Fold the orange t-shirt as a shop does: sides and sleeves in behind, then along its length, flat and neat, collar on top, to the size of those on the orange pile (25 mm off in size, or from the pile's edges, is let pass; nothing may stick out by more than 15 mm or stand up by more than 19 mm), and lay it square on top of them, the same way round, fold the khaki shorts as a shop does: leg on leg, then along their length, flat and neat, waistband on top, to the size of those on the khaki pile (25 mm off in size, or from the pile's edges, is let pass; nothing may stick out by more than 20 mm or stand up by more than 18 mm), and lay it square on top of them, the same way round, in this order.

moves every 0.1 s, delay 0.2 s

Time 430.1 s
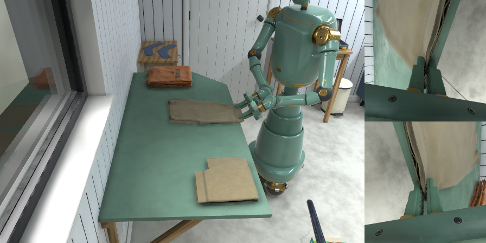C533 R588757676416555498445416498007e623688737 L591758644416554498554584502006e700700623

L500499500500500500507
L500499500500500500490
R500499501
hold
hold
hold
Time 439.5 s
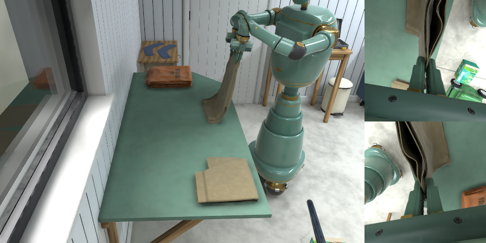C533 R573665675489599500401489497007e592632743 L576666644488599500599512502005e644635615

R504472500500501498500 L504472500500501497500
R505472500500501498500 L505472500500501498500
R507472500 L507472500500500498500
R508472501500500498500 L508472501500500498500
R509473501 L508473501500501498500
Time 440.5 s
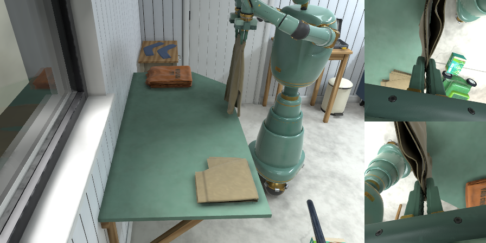C533 R579636675499600500400499499007e599609739 L582637644499600500600501501005e645610620

hold
hold
hold
R501499501
hold
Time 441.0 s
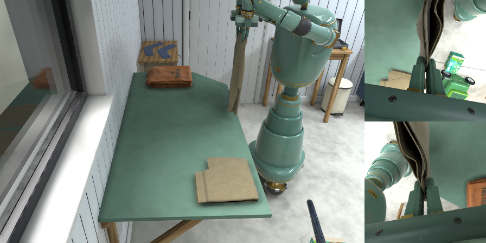C533 R580633675500600500400500499007e601606738 L583634644500600500600500500005e646606621

hold
R501499500
hold
hold
hold
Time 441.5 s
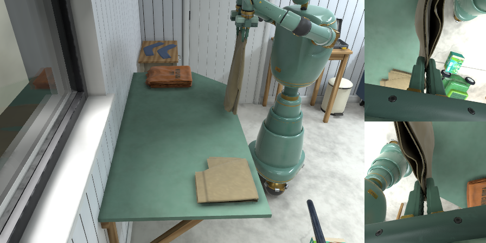C533 R580633675500600500400500499007e601606738 L583634644500600500600500500005e646606621

hold
hold
hold
hold
hold
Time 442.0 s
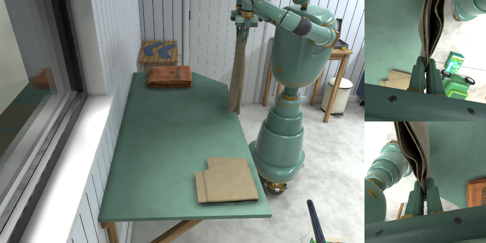C533 R580633675500600500400500499007e601606738 L583634644500600500600500500005e646606621

hold
hold
hold
hold
hold
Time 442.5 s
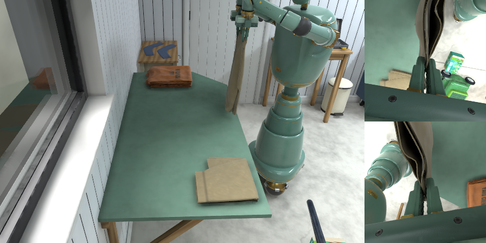C533 R580633675500600500400500499007e601606738 L583634644500600500600500500005e646606621

hold
hold
hold
B500501499
B502502499
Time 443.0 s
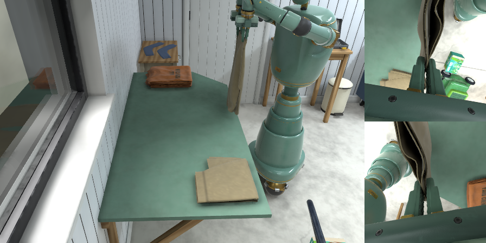C533 R580633675500600500400500499007e601606738 L583634644500600500600500500005e646606621

B503503500
B504505501
B506507500
B507508500
B508509500
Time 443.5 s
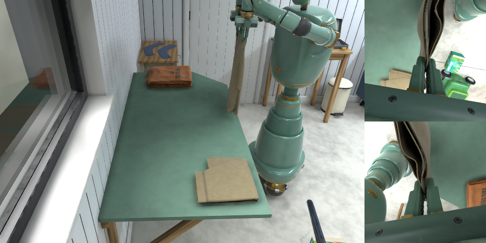C533 R579633673500600500400500499007e600606737 L582634642500600500600500500005e646606619

B509511500
B511513501
B512514501
B513515500
B514516500
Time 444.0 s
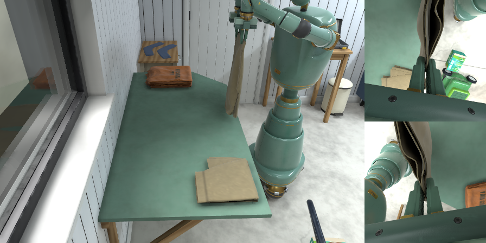C533 R577633667500600500400500499007e598606730 L580634635500600500600500500005e643606612

B515518501
B516519501
B518520500
B519521500
B519522501
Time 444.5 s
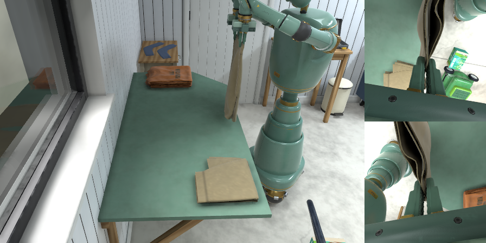C533 R573633653500600500400500499007e593606718 L575634622500600500600500501005e639606600

B520524501
B521525500
B522525500
B523526501
B523527501
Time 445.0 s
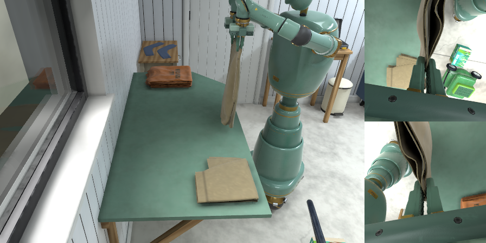C533 R567633637500600500400500499007e588606702 L570634606500600500600500501005e634606585

B523528501
B524528501
B525528501
B525529501
B526530500
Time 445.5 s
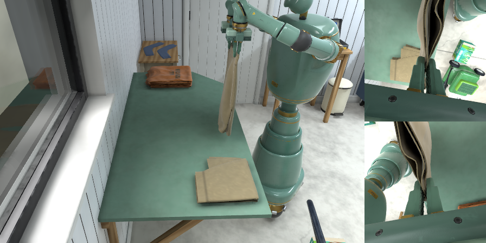C533 R561633620500600500400500498007e581606684 L564634589500600500600500501005e627606566

B526530500
B526530501
B526530501
B526530501
B526531501
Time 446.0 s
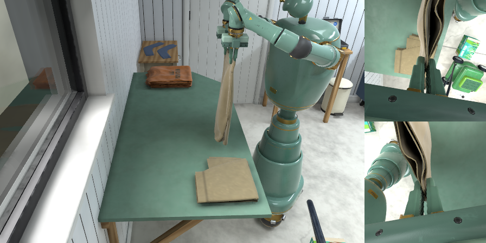C533 R553633598500600500400500498007e573606663 L556634566500600500600500501005e620606546

B526531501
B526530501
B526529501
B525529500
B525529500
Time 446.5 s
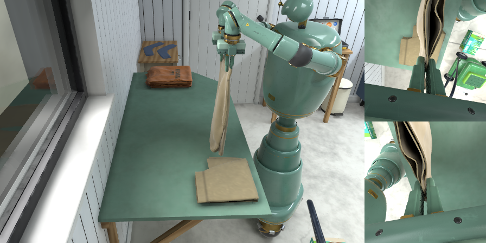C533 R546633576500600500400500498007e566606642 L549635545500600500600500502005e613606525

B525529501
B524528501
B523528501
B523527501
B522526500
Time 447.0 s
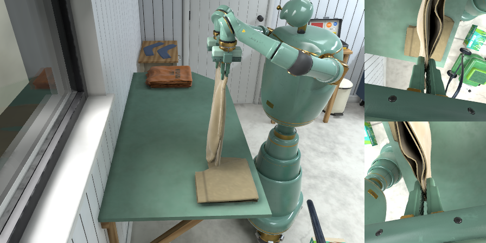C533 R539633557500600500400500497007e559606622 L542635525500600500600500502005e607606505

B522525500
B521524501
B520523501
B519522500
B518521500
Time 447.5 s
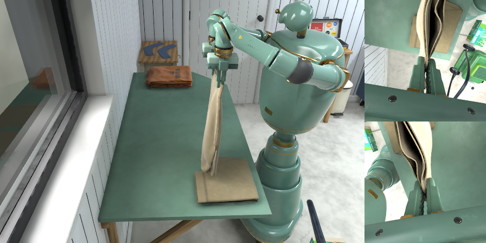C533 R533634539500600500400500497007e553606605 L536635508500600500600500502005e601606488

B517520501
B516519501
B515517500
B514516500
B513515501
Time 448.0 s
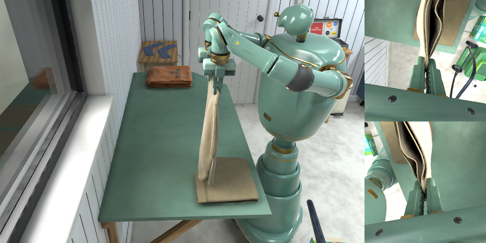C533 R529633525500600500400500497007e548606590 L532635494500600500600500502005e596606473

B512513501
B510512500
B509511500
B508509500
B506507500
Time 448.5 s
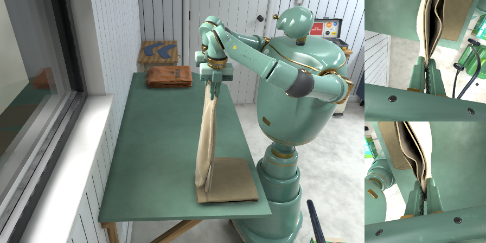C533 R525634516500600500400500497007e545606580 L529635485500600500600500503005e593606464

B505506500
B504505500
B503503500
hold
hold
